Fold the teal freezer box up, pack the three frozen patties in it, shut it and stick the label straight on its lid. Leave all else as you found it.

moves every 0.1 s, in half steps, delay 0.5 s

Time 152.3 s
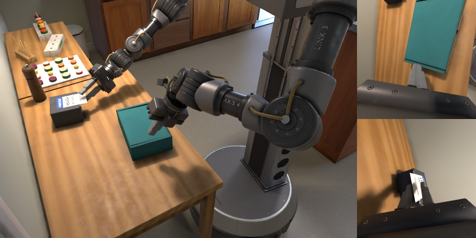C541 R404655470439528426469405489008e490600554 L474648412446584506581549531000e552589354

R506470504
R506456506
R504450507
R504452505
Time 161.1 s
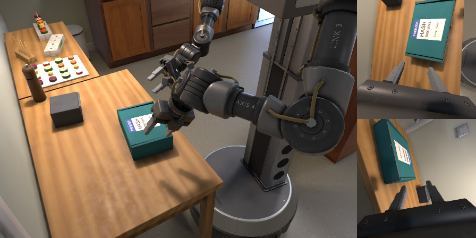C541 R471646474433521428476403493050e536604577 L480643406450585517584543532060e558585347

hold
hold
hold
hold
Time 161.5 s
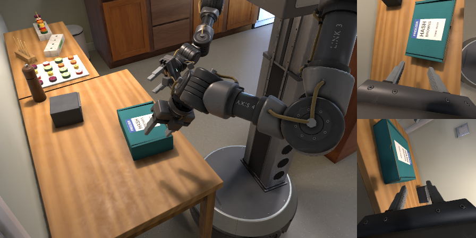C541 R471646474433521428476403493050e536604577 L479643406450585517584543532060e558585347

hold
hold
hold
hold
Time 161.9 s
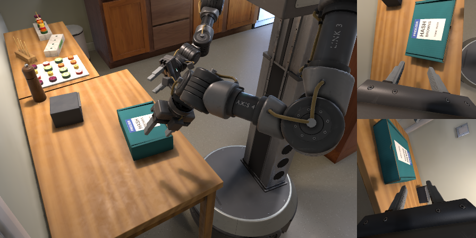C541 R471646474433521428476403493050e536604577 L479643406450585517584543532060e558585347

done
